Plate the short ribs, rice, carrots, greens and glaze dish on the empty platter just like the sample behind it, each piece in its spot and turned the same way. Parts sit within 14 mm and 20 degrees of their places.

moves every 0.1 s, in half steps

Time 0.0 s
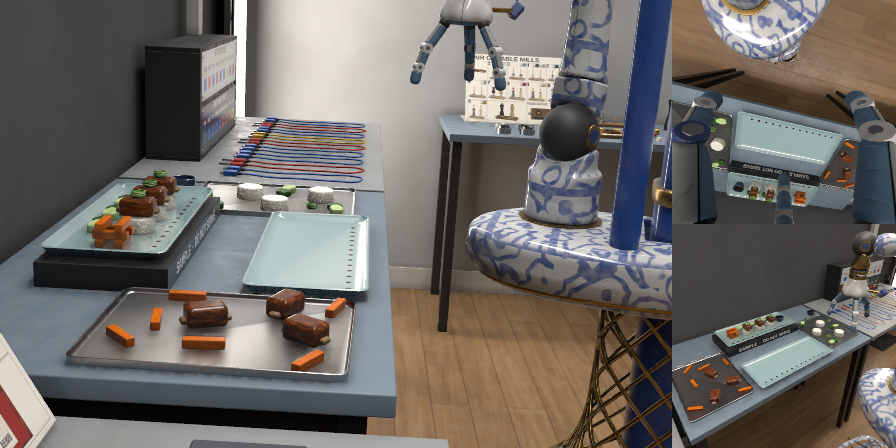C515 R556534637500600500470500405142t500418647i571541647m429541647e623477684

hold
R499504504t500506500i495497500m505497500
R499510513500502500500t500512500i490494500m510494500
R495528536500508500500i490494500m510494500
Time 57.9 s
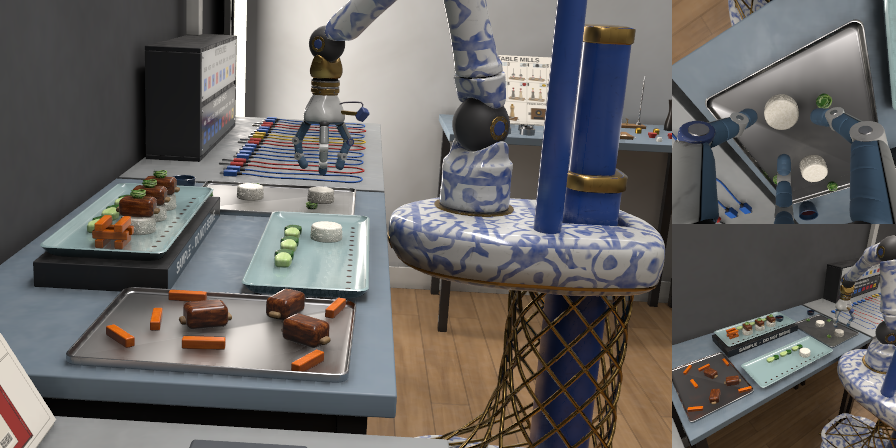C515 R498590719500600499415500447069t500458646i537521646m463521646e556479688

hold
hold
R498514501
R498528501501502502500
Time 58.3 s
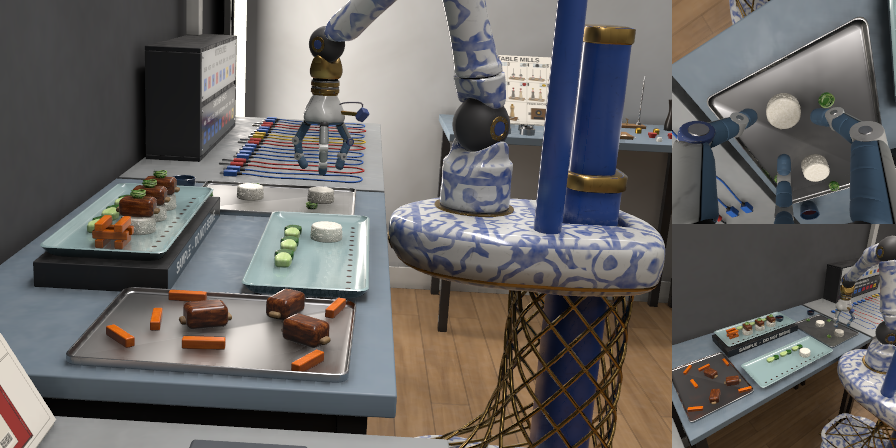C515 R498591720500600500415500447069t500458646i537521646m463521646e555479687

R498538501
R501540502
R498540501
R498536501
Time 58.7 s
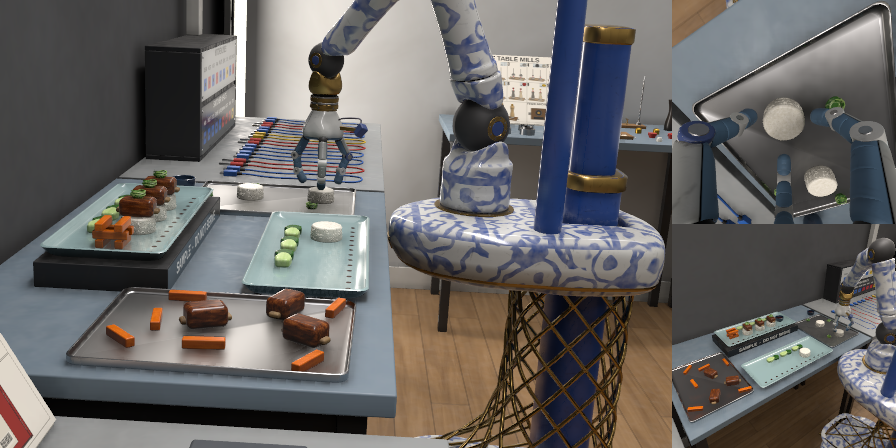C515 R498599720500600500415500448069t500458646i537521646m463521646e548482685

R500528500
R500518500
R500508500502500501500
hold
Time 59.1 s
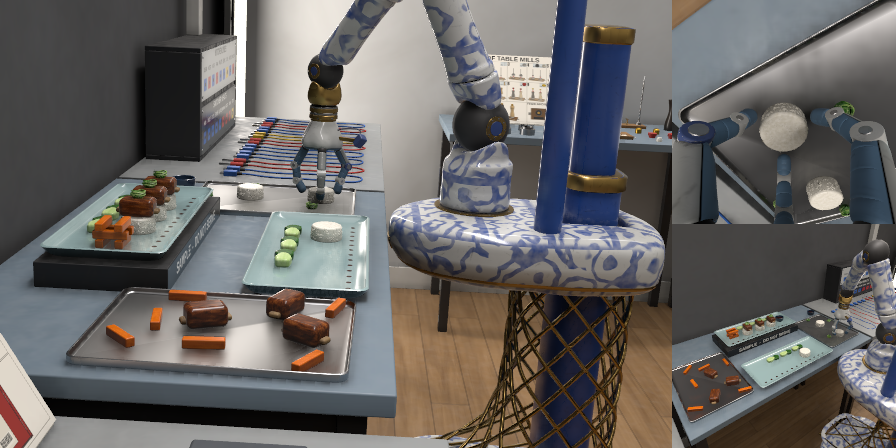C515 R498604720500600500415500447069t500458646i537521646m463521646e544483684

R500498500500500500500
hold
R500500500
Rt500502500i498499500m502499500
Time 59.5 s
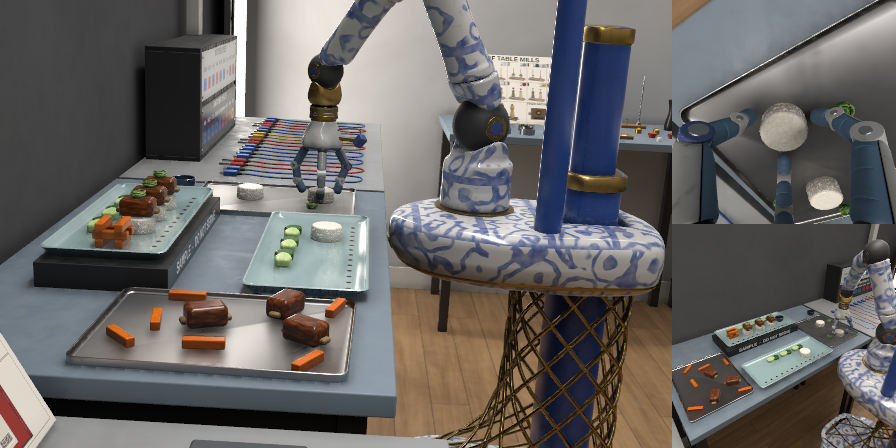C515 R498604720500600500415500447069t500458646i537521646m463521646e545483684

Rt500508501i493496501m507496501
Rt500511500i490495500m510494500
Rt500511500i490495500m510494500
Rt500503499i496498499m503498499
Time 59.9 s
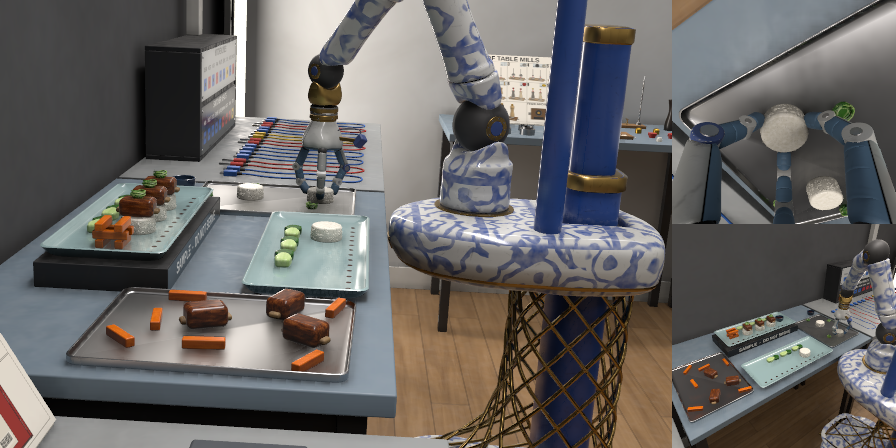C515 R498604720500600500415500447050t500467647i529517647m472516646e545483684

Rt500505498i494496498m505497498
R500498500
R500490500t500506499i493495498m506497499
R501478498i494495498
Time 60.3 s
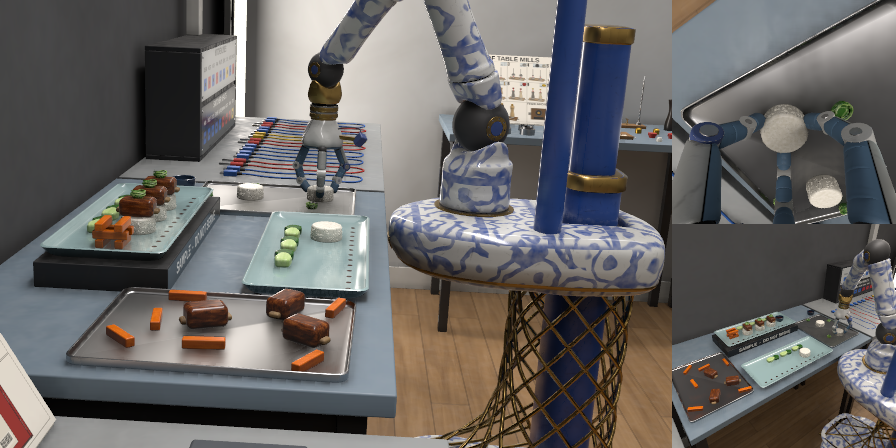C515 R498602720500600500415500448048t500468646i528517646m473516646e545483685

R500460485
R502448468
R504458437
R505478408
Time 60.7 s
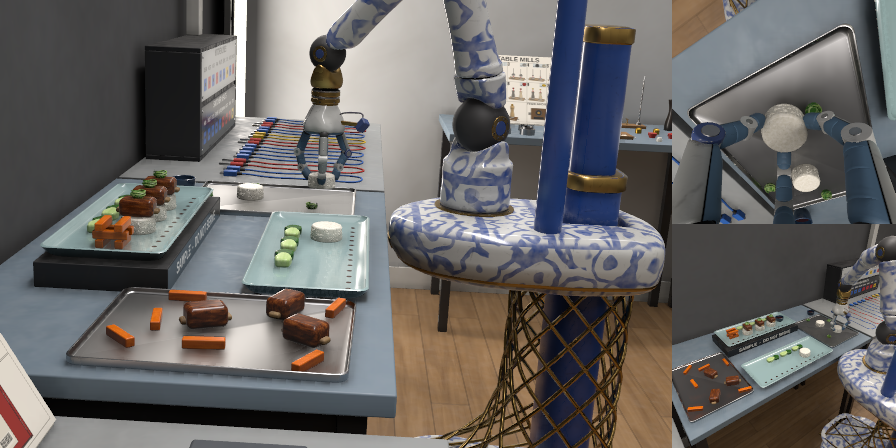C515 R498594710499600501415499448047t500468646i528516646m473516646e556479686

R502492390
R504496381499500498500e521496484
R505498377
R504500375
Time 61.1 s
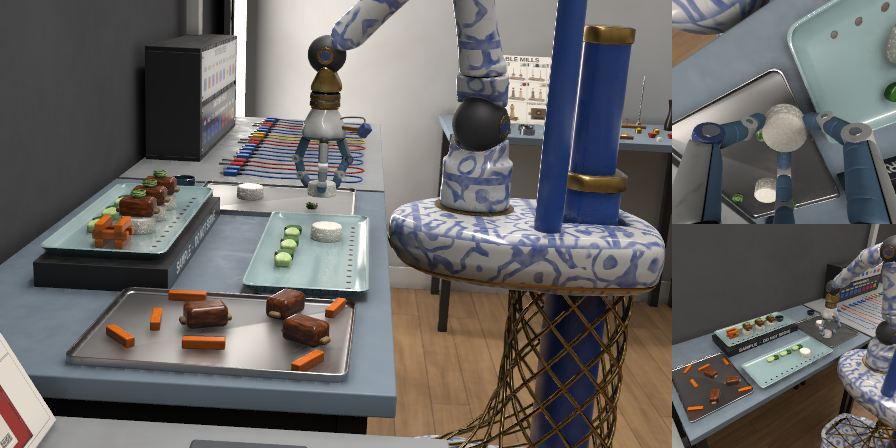C515 R498593685499600501415500448047t500469646i528516646m473516646e562478684

R504500375
R505500377
R504500375
R504500375
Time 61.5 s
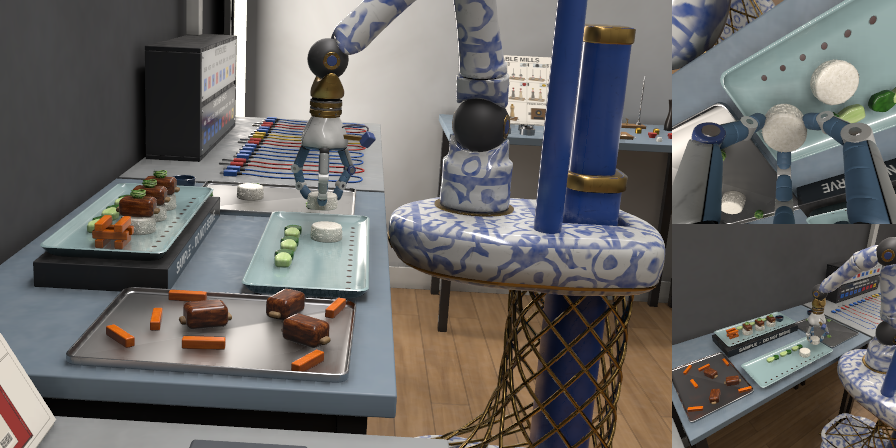C515 R499593659499600501415500448047t500469646i528516646m473516646e562479676

R504498375e498518436
R502498375
R502500375
R502500375
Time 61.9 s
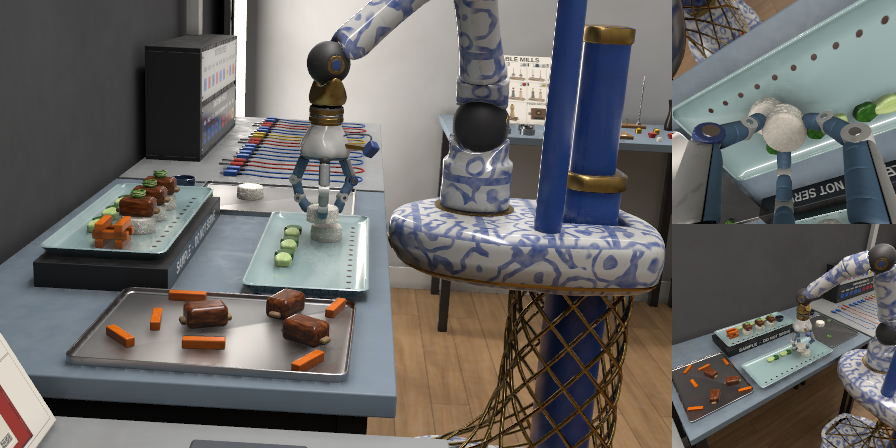C515 R499593633499600501415500448046t500469646i527516646m473516646e561483662

R503500377
R503500377
R501508388
R500514407e494538439
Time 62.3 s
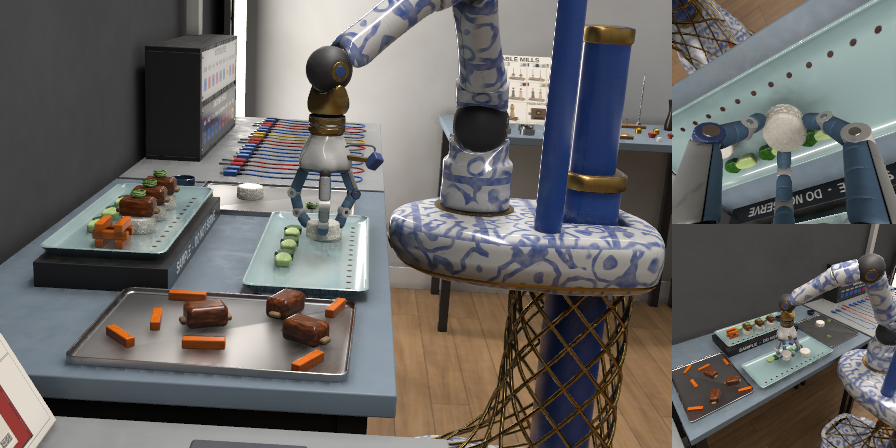C515 R500594608499600501415500448046t500469646i527516646m473516646e560490649

R500520438
R500520469
R499512490
R499504498500500500500
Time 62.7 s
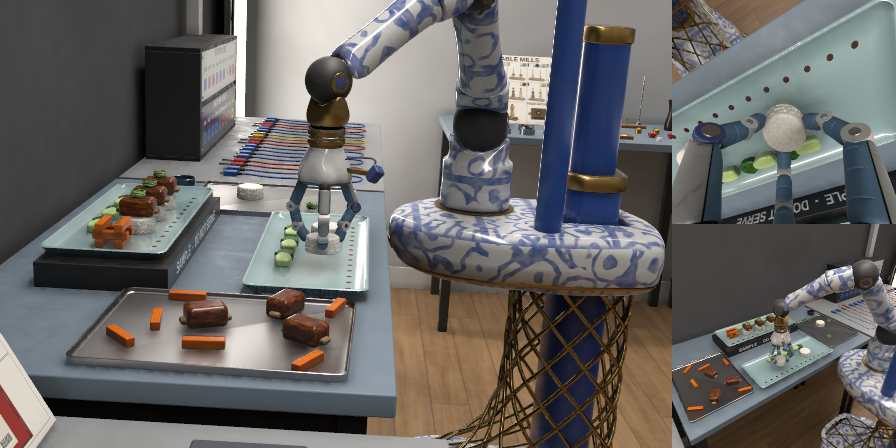C515 R500597602499600500415500448046t500469646i527516646m474516646e559494643

hold
hold
R499506502
R497514503
